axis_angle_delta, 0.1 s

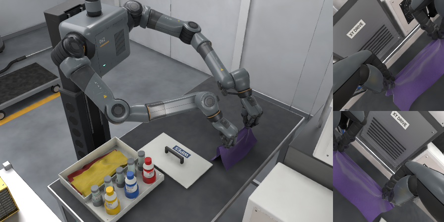R 703 -32 107, 2 0 -100, 100 -9 2, 0, tips 17 36 124, 23 47 124, 6 46 124, -14 42 56. L 745 124 106, 1 -1 -100, -90 44 -2, 0, tips 16 -37 124, 24 -48 124, 6 -46 124, -14 -43 56. Base. Camera 931 -976 1039, -38 68 -63, 88 48 0

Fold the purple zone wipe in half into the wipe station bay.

right position: -1.0 0.2 2.5; rotation: -0.50 0.84 0.20 0.1; thumb: 0.4 2.8 -1.2; index: -0.1 -1.3 -0.6; middle: 0.0 -1.1 -0.7; ring: 0.0 0.0 0.1
left position: -1.0 0.2 2.5; rotation: -0.47 0.76 -0.45 0.2; thumb: 0.4 -2.8 -1.2; index: -0.1 1.3 -0.6; middle: 0.0 1.1 -0.7; ring: 0.0 0.1 0.0
base: 0.0 0.0 0.0
